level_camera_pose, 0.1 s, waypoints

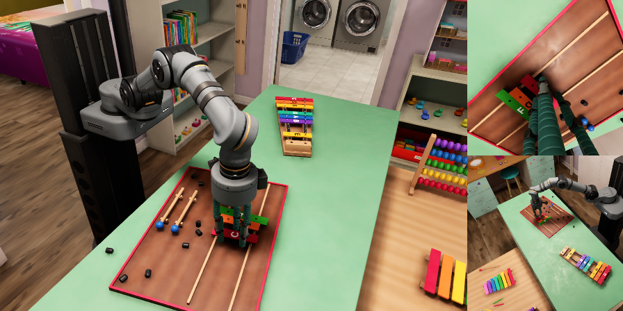R 10 632 554, 0 100 -1, -25 0 -97, 47. Base. Camera 665, 1 58 81, 100 -2 0
R503658389500600499475500403047 B500500500

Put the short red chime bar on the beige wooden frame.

R503658389500600499475499403046 B500501500
